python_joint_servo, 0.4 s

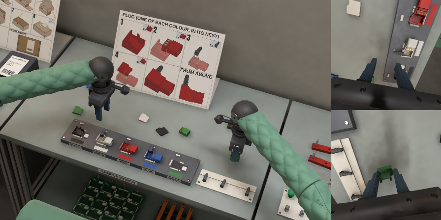R joints 105 49 -99 100 99 -90 -43, 802 -270 50, 0 0 -100, 100 6 0, 35. L joints 100 48 -87 104 99 -99 -36, 761 224 96, -1 0 -100, -100 6 1, 45. Torso joints 463. Base. Camera -427 -401 1532, 65 21 -73, 36 -93 5
right.servo_j([1.829, 0.856, -1.725, 1.739, 1.735, -1.579, -0.757])
right.gripper.move(0.035)
left.servo_j([1.743, 0.837, -1.513, 1.823, 1.727, -1.721, -0.632])
left.gripper.move(0.045)
torso.move(0.463)
base.move(0.000, 0.000, 0.000)

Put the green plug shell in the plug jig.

right.servo_j([1.877, 0.785, -1.713, 1.855, 1.789, -1.579, -0.524])
right.gripper.move(0.023)
left.servo_j([1.724, 0.636, -1.524, 1.615, 1.690, -1.696, -0.663])
left.gripper.move(0.049)
